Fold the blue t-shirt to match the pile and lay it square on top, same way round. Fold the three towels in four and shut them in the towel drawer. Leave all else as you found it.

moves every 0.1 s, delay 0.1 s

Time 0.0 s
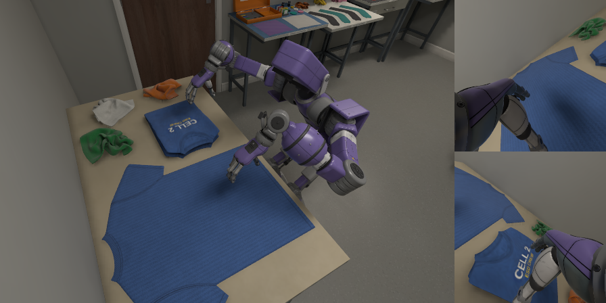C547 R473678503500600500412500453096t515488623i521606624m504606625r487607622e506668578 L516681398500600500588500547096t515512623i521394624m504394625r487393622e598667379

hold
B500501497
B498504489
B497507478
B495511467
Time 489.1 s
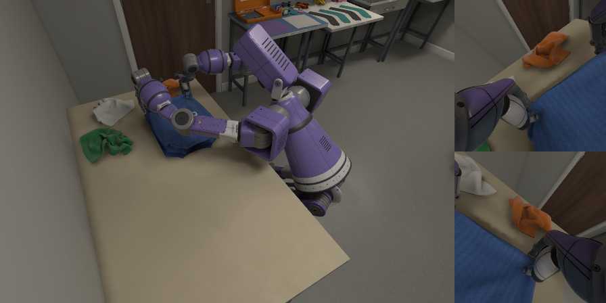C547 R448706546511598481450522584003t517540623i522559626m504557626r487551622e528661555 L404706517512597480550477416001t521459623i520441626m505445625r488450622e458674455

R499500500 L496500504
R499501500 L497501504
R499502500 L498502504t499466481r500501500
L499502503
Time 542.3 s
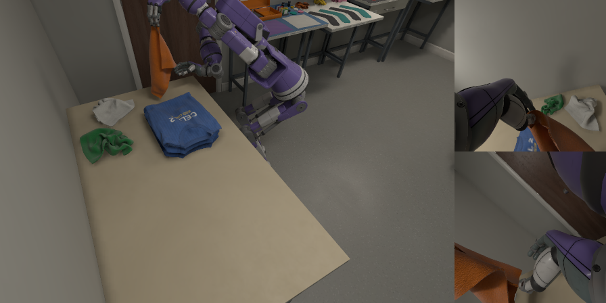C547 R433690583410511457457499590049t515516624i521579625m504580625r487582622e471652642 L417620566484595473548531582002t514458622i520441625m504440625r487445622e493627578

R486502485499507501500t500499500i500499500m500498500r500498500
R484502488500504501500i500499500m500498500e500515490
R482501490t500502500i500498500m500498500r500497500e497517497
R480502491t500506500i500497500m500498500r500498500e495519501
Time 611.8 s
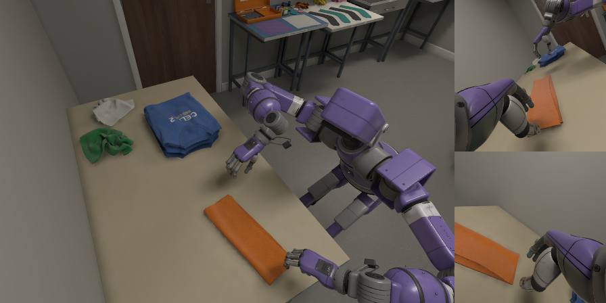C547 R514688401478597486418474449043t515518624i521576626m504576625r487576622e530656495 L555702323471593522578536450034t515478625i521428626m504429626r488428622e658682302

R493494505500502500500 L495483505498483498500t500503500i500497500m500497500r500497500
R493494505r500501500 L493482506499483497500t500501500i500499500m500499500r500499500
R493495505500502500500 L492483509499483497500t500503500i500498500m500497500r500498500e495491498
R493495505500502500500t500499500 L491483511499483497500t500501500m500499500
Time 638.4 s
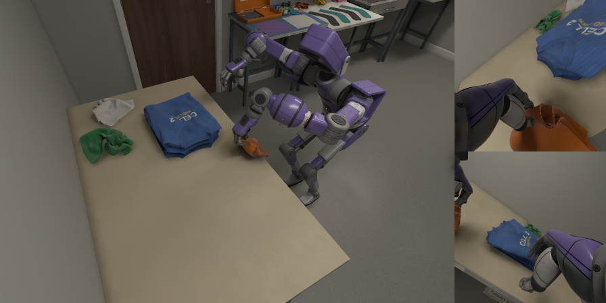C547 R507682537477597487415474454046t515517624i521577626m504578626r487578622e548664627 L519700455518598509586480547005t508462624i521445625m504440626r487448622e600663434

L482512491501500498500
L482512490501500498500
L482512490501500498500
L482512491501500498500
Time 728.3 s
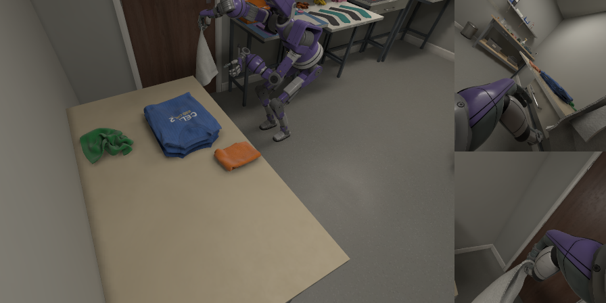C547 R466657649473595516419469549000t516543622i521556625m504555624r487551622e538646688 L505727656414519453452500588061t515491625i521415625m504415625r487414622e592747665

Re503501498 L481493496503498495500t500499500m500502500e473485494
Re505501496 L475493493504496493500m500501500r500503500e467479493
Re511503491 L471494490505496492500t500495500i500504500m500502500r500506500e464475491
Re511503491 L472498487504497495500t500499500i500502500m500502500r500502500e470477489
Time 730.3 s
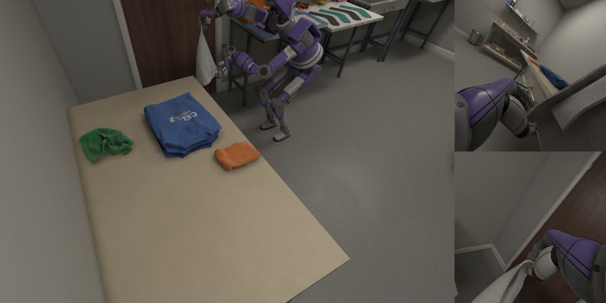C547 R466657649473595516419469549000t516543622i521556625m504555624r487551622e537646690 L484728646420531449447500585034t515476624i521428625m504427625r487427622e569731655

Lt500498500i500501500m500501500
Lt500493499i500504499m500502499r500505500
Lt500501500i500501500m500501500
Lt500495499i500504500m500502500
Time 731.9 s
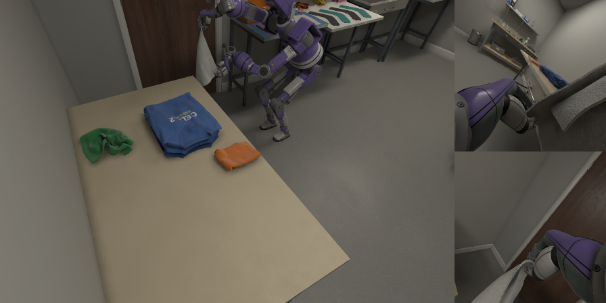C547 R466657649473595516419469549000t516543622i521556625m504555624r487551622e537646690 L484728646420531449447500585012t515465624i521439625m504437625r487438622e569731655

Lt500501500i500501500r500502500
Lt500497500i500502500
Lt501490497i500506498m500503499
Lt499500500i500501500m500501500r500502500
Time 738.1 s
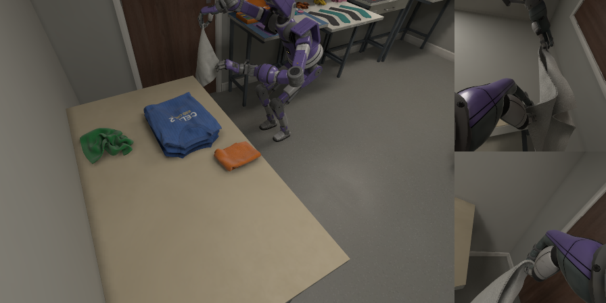C547 R467655653469595506407469518000t516543622i521556625m504555624r487551622e516642716 L489714637416547526553579532000t517458623i522444625m504447624r487450622e605701592

R501499504500496500500 L503488493488514496500
R500498504500497500500 L503487492488513497500
R501498504500497499500 L503487493489513497500
R501498504500496499500 L502487492489513496500
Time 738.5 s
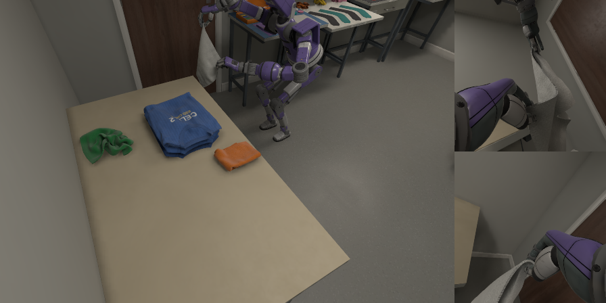C547 R467655655469595505406469513000t516543622i521556625m504555624r487551622e515642720 L491709634424556533561579507000t517458623i522444625m504448624r487450622e609693589

R501498504500496500500 L502487493489513496500
R500498504500496500500 L503486493488514496500
R500498504500496500500 L503487492489514496500
R501498505500496500500 L503485492489513496500
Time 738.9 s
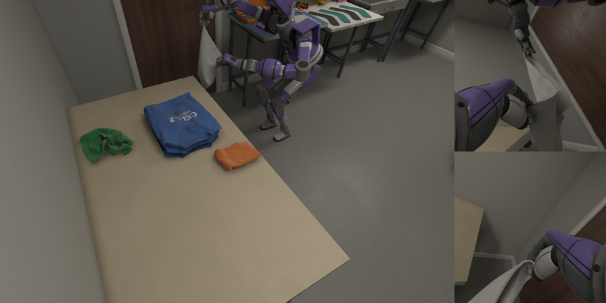C547 R468654656469595503405469508000t516543622i521556625m504554624r487551622e513642723 L492704631434565537564575483000t517458623i522444625m504448624r487450622e610690588

R501498505500496500500 L503485493490511496500
R501497506500495500500 L504483493490507495500
R500496508500492500500 L504480493493499493500
R499495511500490500500 L505474491495490492500
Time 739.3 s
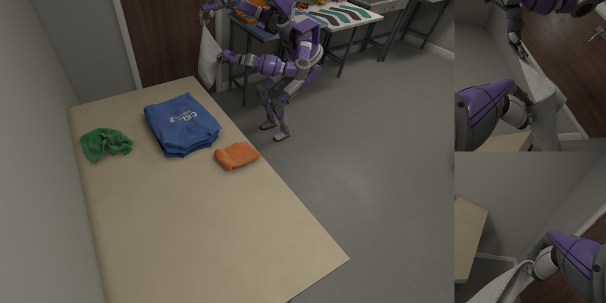C547 R468653658469595501405469502000t516543622i521556625m504554624r487551622e512643728 L494698628443574536564567463000t517458623i522444625m504448623r487450622e607687588

R498493515500489500500 L506467489496486491500
R499492517499489499500 L508463489497485491500e510446501
R498491518500489499500 L508460487497485491500e510449505
R498490517500488500500 L507458488497485491500e506461506
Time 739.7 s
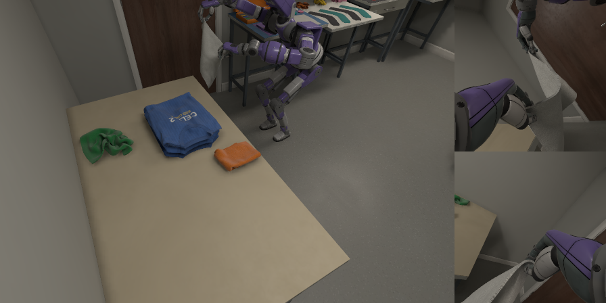C547 R468651664469595497406469488000t516543622i521556625m504554624r487551622e509643737 L496687623448583522577556470000t517458623i522445625m504448623r487450622e611667587

R499490515500488500500 L506459489497484491500e499475506
R499489513499489500500 L505460490497484491500e494481506
R499491511500491500500 L504463491498483493500e490486506
R499491508500493500500 L503465493499483495500e488489506
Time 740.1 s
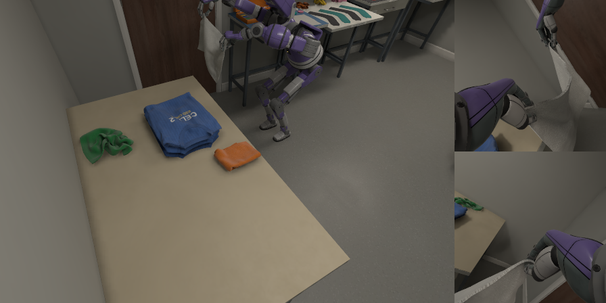C547 R467646670470595491409469473000t516543622i521556625m504554624r487551622e508644747 L499670618456589508588545486000t517458623i522445625m504448624r487450622e611655589

R500491506500495500500 L503467494500483496500e487491506
R501491506500495500500 L503468495500483496500e484491507
R501491506500495500500 L503469495500482496500e481489509
R500491506500495500500 L502469495500482496500e480490510
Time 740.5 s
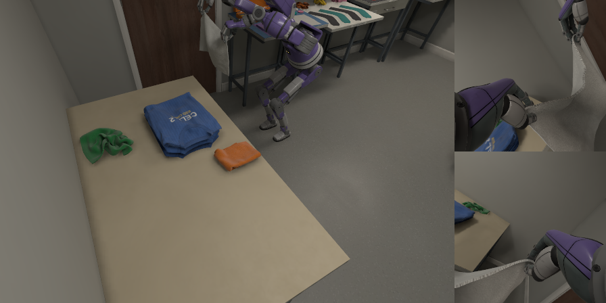C547 R467643672471595489412469465000t516543622i521556625m504554624r487551622e508644751 L501657615461592498592539508000t516458623i522445625m504447624r487450622e606651592

R500491504500495499500 L502470496501482497500e479488512
R500491503500495500500 L501472497501483497500e479486514
R501492502500496500500 L501475498500485497500e479486515
R501494502500496500500 L501479499500487497500e480490514
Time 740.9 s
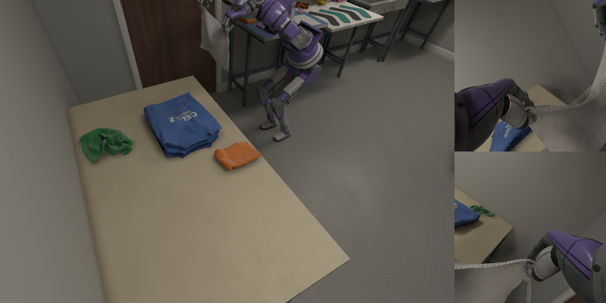C547 R467639674472595487414469459000t517543622i521556625m504554624r487551622e508644753 L502644612467594490588534532000t516458623i522445625m504447624r487450622e598646597

R500496501 L500485500500490498500e485493511
R500497501500498500500 L500490500500493498500e489496508
R500498500 L500495500
L500498500
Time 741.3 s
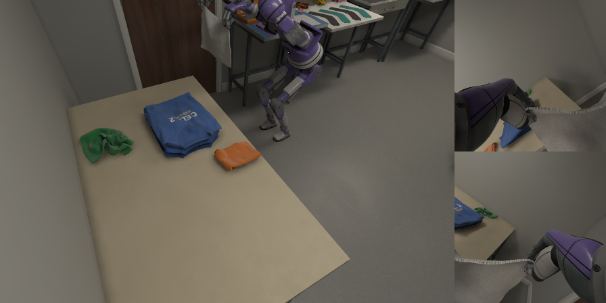C547 R468637675472595486416469455000t517543622i521556625m504554624r487551622e509643753 L502638612472595486584531545000t516458623i522445625m504447624r487450622e591643601

L500500499499500500500
hold
L500500500
hold
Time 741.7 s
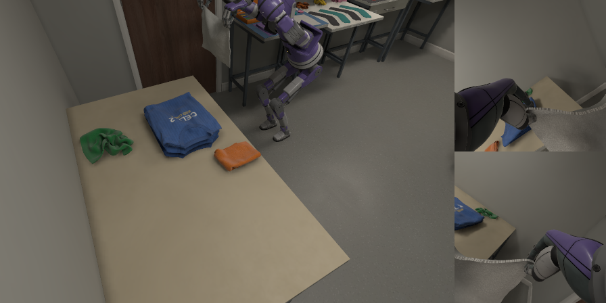C547 R468637675473595486416469455000t517543622i521556625m504554624r487551622e509643753 L502637612473595485584531545000t516458623i522445625m504447624r487450622e591643602

hold
hold
hold
hold
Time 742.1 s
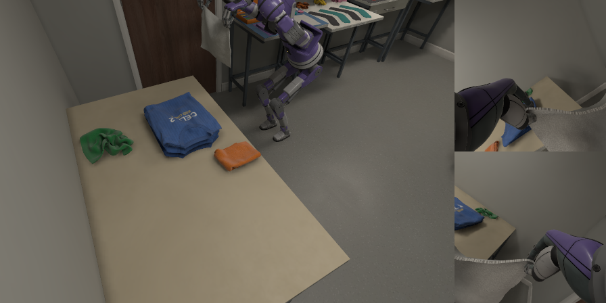C547 R468637675473595486416469455000t517543622i521556625m504554624r487551622e509643753 L502637612473595485584531545000t516458623i522445625m504447624r487450622e591642602

hold
hold
hold
hold
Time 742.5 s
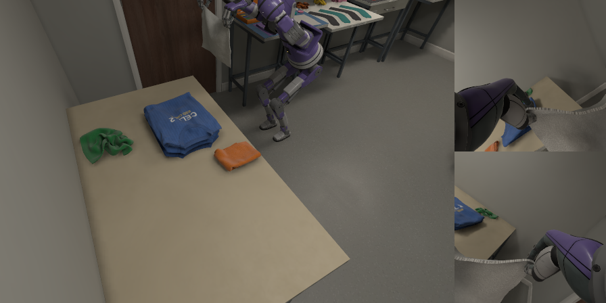C547 R468637675473595486416469455000t517543622i521556625m504554624r487551622e509643753 L502637612473595485584531545000t516458623i522445625m504447624r487450622e591642602

hold
hold
hold
hold
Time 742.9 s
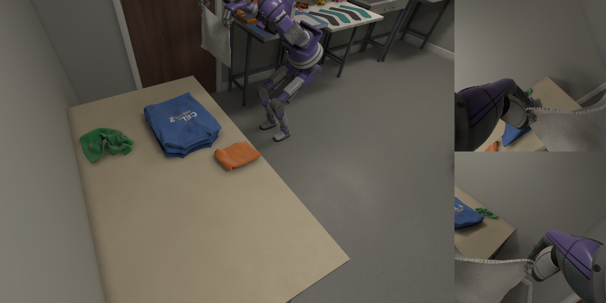C547 R468637675473595486416469455000t517543622i521556625m504554624r487551622e509643753 L502637612473595485584531545000t516458623i522445625m504447624r487450622e591642602

hold
hold
hold
hold
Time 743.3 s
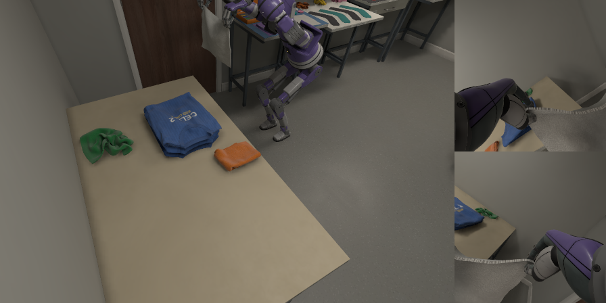C547 R468637675473595486416469455000t517543622i521556625m504554624r487551622e509643753 L502637612473595485584531545000t516458623i522445625m504447624r487450622e591642602

hold
hold
hold
hold
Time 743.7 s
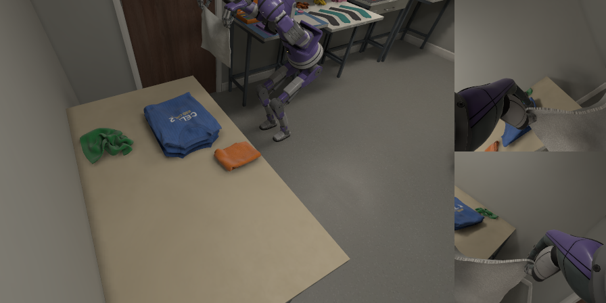C547 R468637675473595486416469455000t517543622i521556625m504554624r487551622e509643753 L502637612473595485584531545000t516458623i522445625m504447624r487450622e591642602

hold
hold
B501502500
B502504500
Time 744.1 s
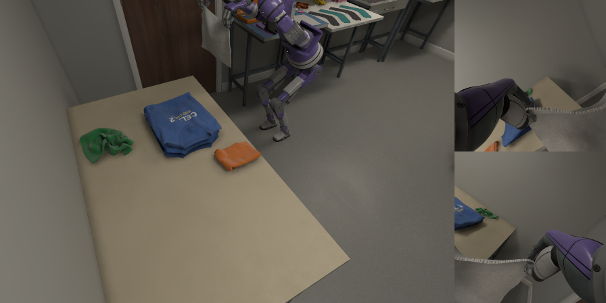C547 R468637675473595486416469455000t517543622i521556625m504554624r487551622e509643753 L502637612473595485584531545000t516458623i522445625m504447624r487450622e591642602

B503506500
B504507500
B505508500
B506509500
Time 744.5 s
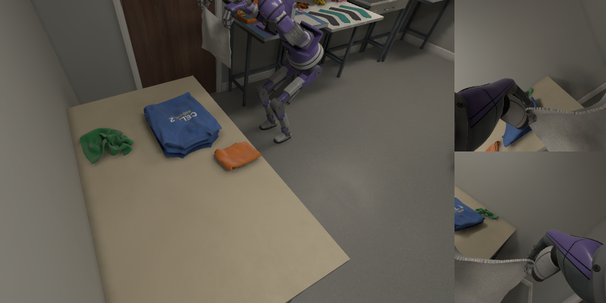C547 R468637672473595486416469455000t517543622i521556625m504554624r487551622e509643751 L502637609473595485584531545000t516458623i522445625m504447624r487450622e591642599

B506511500
B507513500
B508514500
B509516500
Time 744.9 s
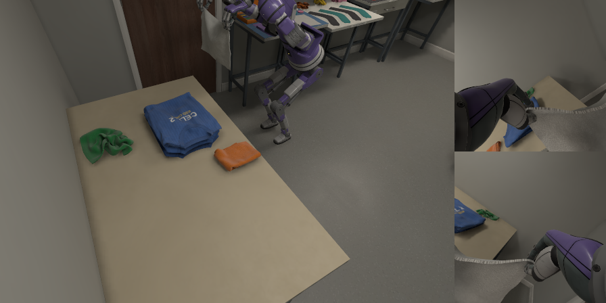C547 R468637667473595486416469455000t517543622i521556625m504554624r487551622e508643746 L502637604473595485584531545000t516458623i522445625m504447624r487450622e591642594

B510517500
B511519500
B511520500
B512521500
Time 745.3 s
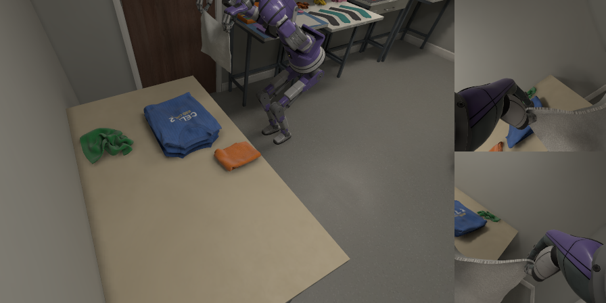C547 R467637660473595486416469455000t517543622i521556625m504554624r487551622e508643738 L502637597473595485584531545000t516458623i522445625m504447624r487450622e590642586

B513522500
B514524500
B514525500
B515527500
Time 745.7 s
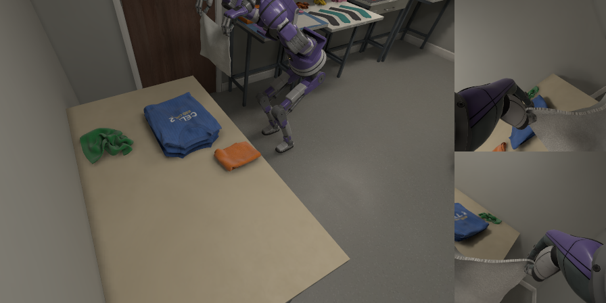C547 R467637648473595486416469455000t517543622i521556625m504554624r487551622e508643728 L502637585473595485584531545000t516458623i522445625m504447624r487450622e590642576

B516528500
B516529500
B517530500
B518531500
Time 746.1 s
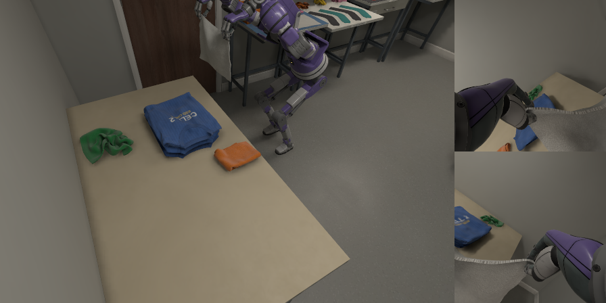C547 R467637635473595486416469455000t517543622i521556625m504554624r487551622e508643715 L501637572473595485584531545000t516458623i522445625m504447624r487450622e590642563

B518532500
B519533500
B520535500
B520536500
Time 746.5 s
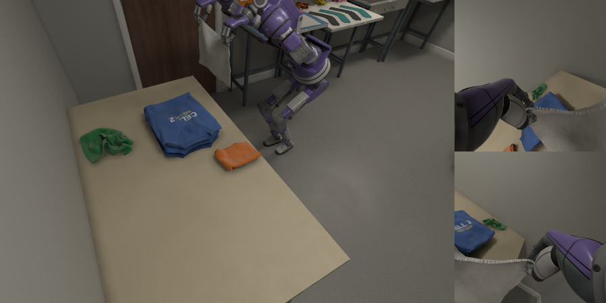C547 R467637621473595486416469455000t517543622i521556625m504554624r487551622e507643700 L501637559473595485584531545000t516458623i522445625m504447624r487450622e590642548

B520537500
B521537500
B521537500
B522538500
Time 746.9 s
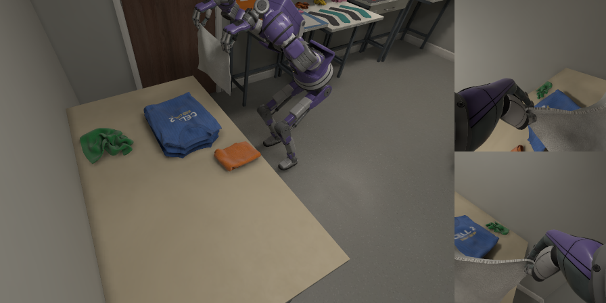C547 R466637602473595486416469455000t517543622i521556625m504554624r487551622e507643683 L501637539473595485584531545000t516458623i522445625m504447624r487450622e589642531

B522539501
B523540501
B523541500
B524541500
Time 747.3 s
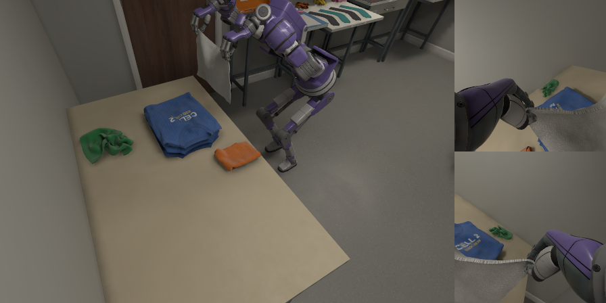C547 R466637583473595486416469455000t517543622i521556625m504554624r487551622e507643664 L501637520473595485584531545000t516458623i522445625m504447624r487450622e589642513

B524541500
B524542500
B524543500
B524543500
